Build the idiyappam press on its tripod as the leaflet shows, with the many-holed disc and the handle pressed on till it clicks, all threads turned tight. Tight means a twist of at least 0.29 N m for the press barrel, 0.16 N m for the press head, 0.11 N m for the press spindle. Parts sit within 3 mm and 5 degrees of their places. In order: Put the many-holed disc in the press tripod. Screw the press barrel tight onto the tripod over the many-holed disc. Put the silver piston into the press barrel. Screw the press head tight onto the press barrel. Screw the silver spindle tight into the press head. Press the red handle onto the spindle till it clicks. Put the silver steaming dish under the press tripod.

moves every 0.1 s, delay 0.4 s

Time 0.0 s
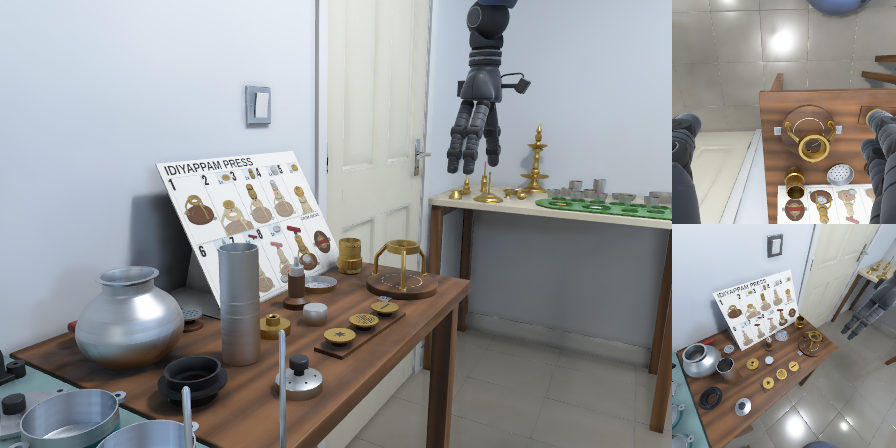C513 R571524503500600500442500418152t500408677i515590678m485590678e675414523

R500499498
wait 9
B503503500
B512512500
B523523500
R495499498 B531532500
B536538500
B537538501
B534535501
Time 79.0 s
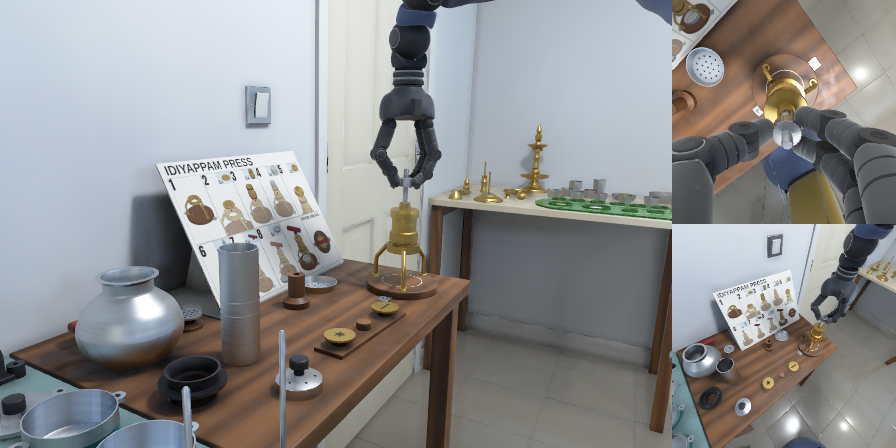C513 R535534504500600500598500519017t500480676i515519678m485519678e639421521

R501499499500548500500e503508504
R501499499500548500500
R501499499500548500500
R501498499500548500500e502508504
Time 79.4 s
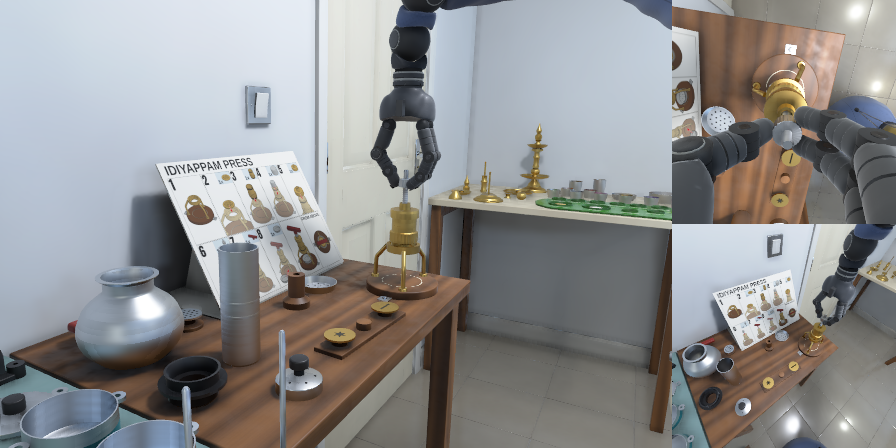C513 R535534505500600500581500441017t500480676i515519678m485519677e640425523

R501499499500547500500
R501499498500548500500e502506503
R501498498500548500500
R501499498500548500500e501507503
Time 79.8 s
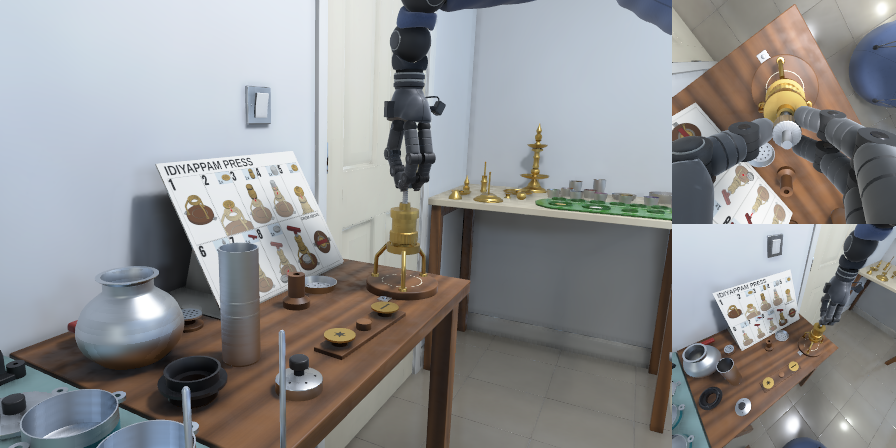C513 R536535505500600500529500404017t500480676i515519678m485519677e640428525

R501499498500547500500
R501499498500548500500e501506502
R501499497500548500500
R500498497500548500500
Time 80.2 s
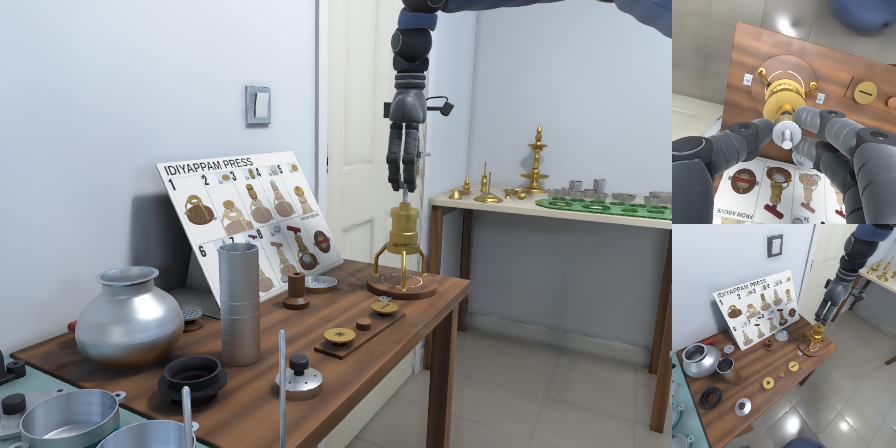C513 R536535505500600500459500409017t500479676i515519678m485519677e641430526

R500499497500548500500e500506503
R500499497500547499500t500510497i500491497m500493498
R500498497500548499500t500504499i500497499m500497499e500505502
R500499497500547500500t500499500i500501500m500501500
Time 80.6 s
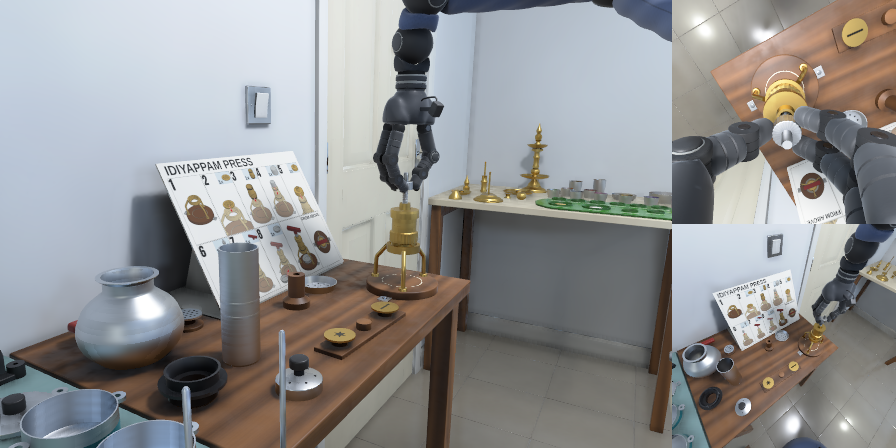C513 R536536505500600500409500459017t500480676i515519678m485519677e641432527

R500499498500522500500t500498500i500502500m500502500
R501498499500484500500t500497500i500503500m500503500e501500500
R501498499500460500500t500497500i500504500m500503500
R500499499500453500500m500503500e502497499
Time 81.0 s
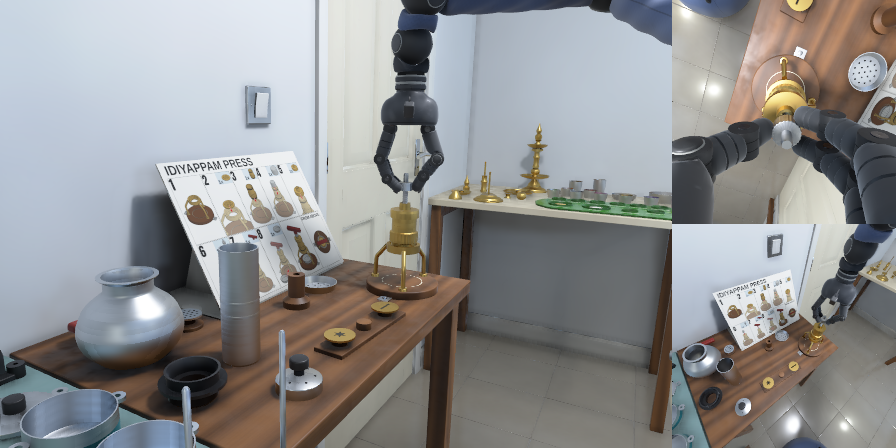C513 R536536504500600500405500530017t500479676i515519678m485519677e640434527

R500499500500452500500i500503500
R500498500500452500500t500498500m500502500e502497499
R500498500500452501500i500502500m500502500
R500498499500452501500e501498499
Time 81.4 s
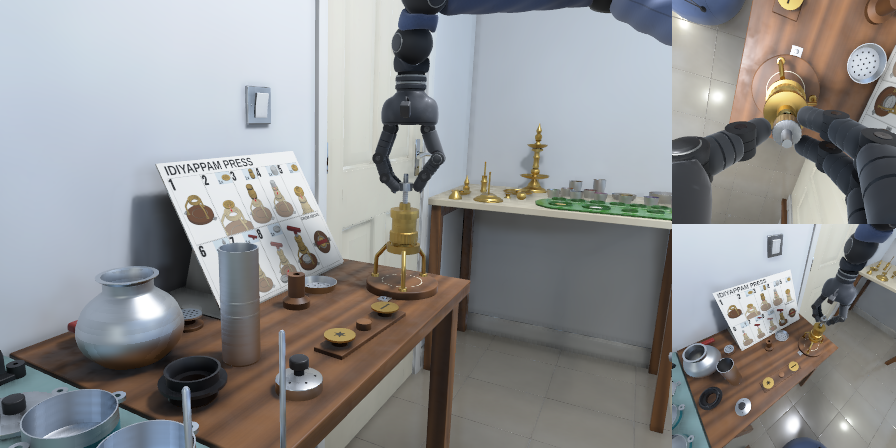C513 R537536504500600499402500522024t500476676i515522678m485522677e641434527

R499499499501452500500
R499498499501452500500e499496498
R499499499500453500500
R499498499500453500500e500497499
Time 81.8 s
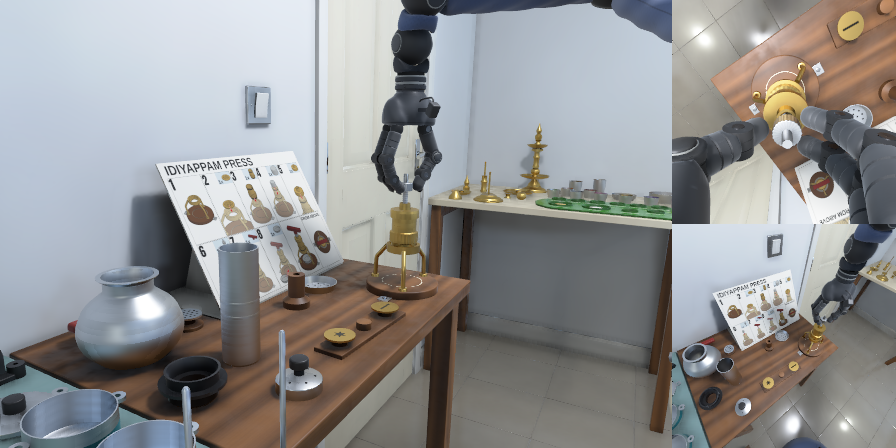C513 R536536505500600499417499444029t500473676i515525678m485525678e641432526

R499498499500453500500
R499498499500452500500e500495498
R499499498500452500500
R499498498500452501500e500496498
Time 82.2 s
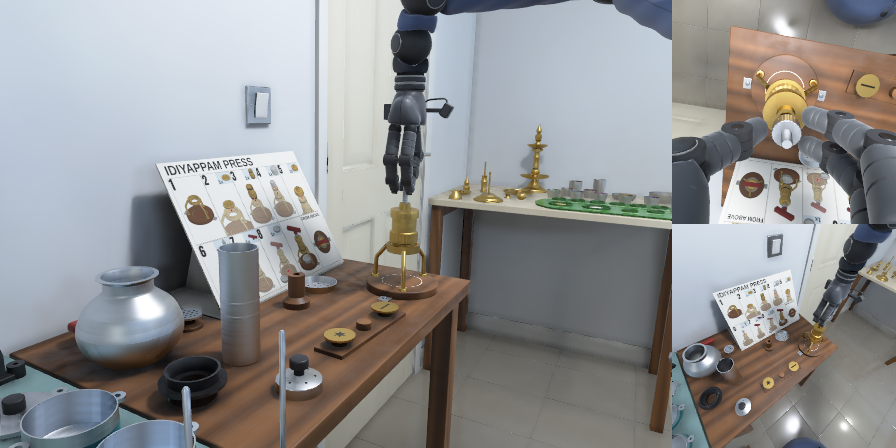C513 R536536505500600500467500406030t500473676i515526678m485525678e640430526

R499499498500452501500
R500498497500453500500
R500498497501453500500e499495497
R499498498500453501500
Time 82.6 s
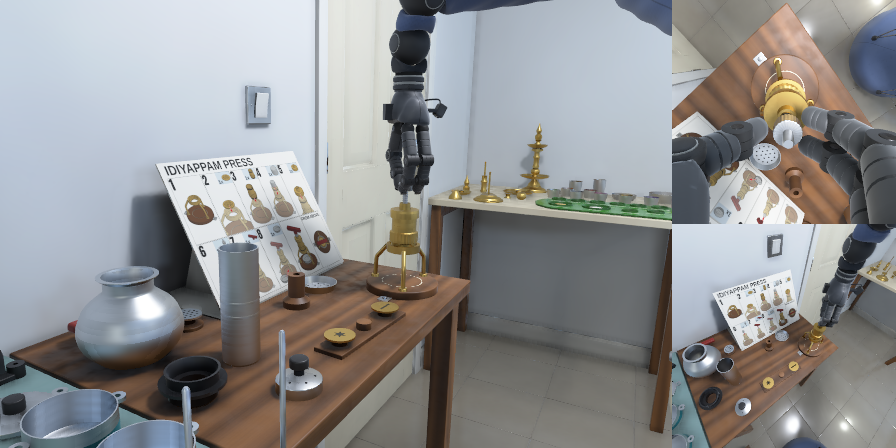C513 R535536505500600499538499407030t500473676i515526678m485525678e639427524

R500498497500452500500e501496498
R501499497500452500500
R500499497500452500500e500495498
R500498497500452500500
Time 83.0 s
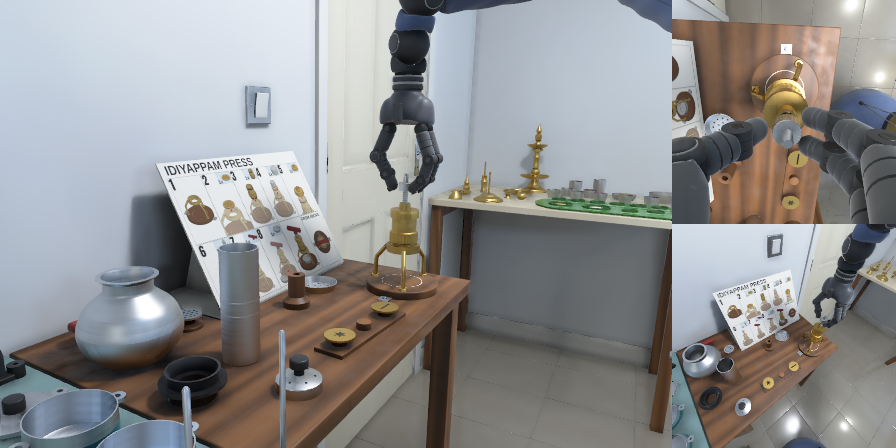C513 R535536505500600500590500456030t500473676i515526678m485525678e639425523

R501498497500453500500e501495497
R501499498500453501500t500504501i500495500m500496501
R501498498500452501500e502496498
R502498498500456500500t500504500i500495500m500496500
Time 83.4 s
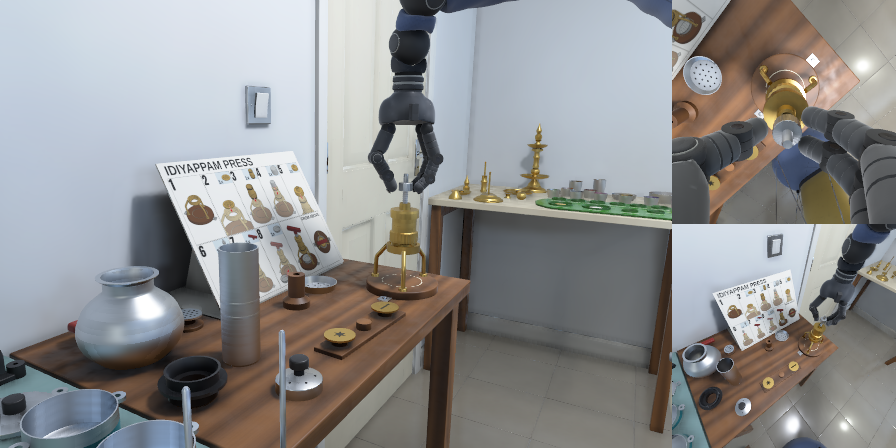C513 R535536504500600499596500527030t500473676i515526678m485525678e639422522

R501498498500473500500t500506500i500495500m500494500
R500499498500491500500t500506500i500495500m500494500
Rt500501500i500499500m500499500
Rt500505497i500495498m500496498
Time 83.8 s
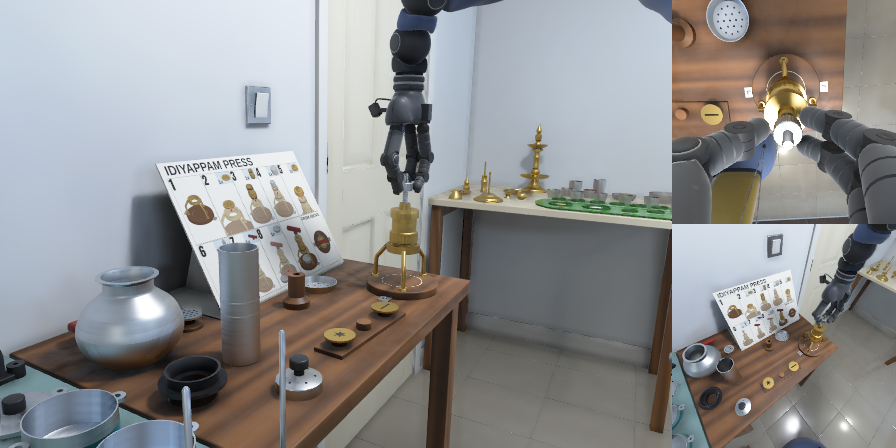C513 R536536504500600500547500588023t500476677i515522678m485523678e639419520

R500499498500503500500t500510495i500491496m500492496
R499499499500520500500t500513495i500490496m500490496e500504502
R499499499501538500500
R499499499501547500500t500514495i500490497m500490497e501508505
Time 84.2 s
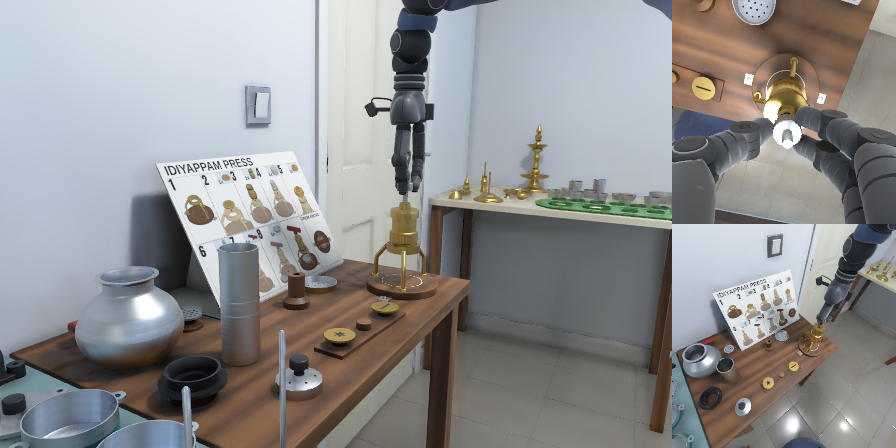C513 R536536504500600499533500595019t500479677i515521679m485520679e639418520

R499499500500548500500i500489496m500489496
R500499500500548500500e501509505
R500499500500547500500
R500499500500548500500e501508504
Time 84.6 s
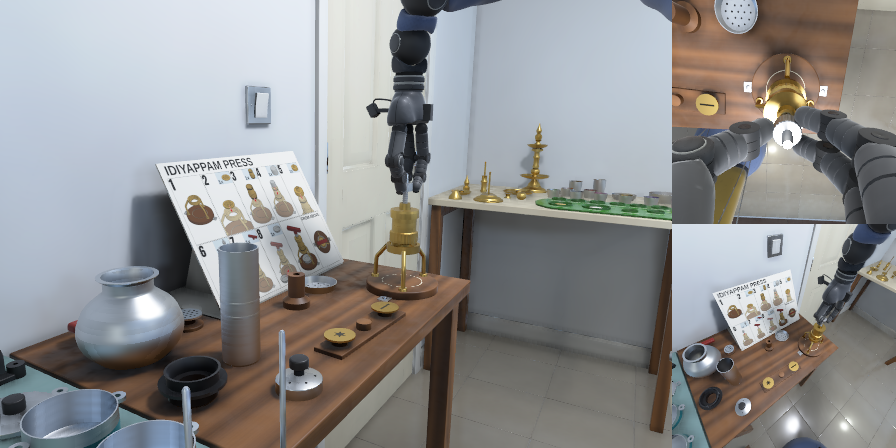C513 R535536504500600500559500581017t500480676i515519678m485519678e639420520

R500499500500548500500
R500499499501548500500
R501499499500548500500e502509504
R501499499500548500500
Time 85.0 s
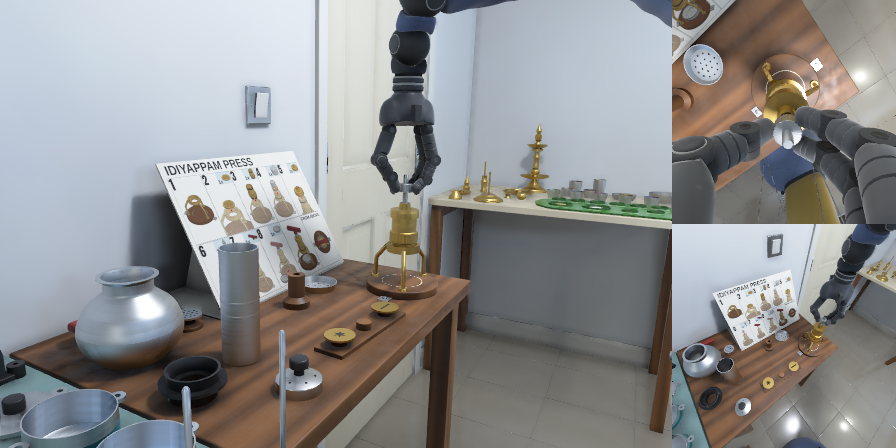C513 R535536504500600500598500522016t500480676i515519678m485519678e639423522

R501499499500547500500e501507503
R501499499500547499500
R501499499500548499500e501507504
R501499499500548500500
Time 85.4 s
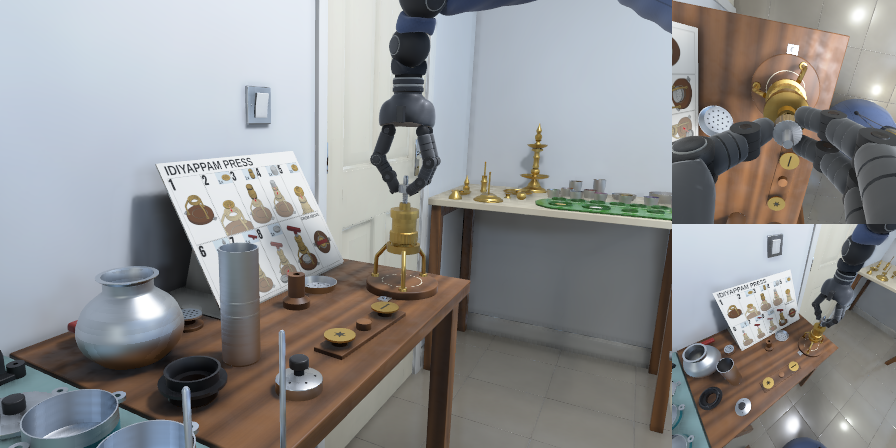C513 R535537505500600500587500451016t500480676i515519678m485519678e639426524

R501499498500548500500e504508504
R501499498500548500500
R501499498500548500500e501507503
R501499497500547500500
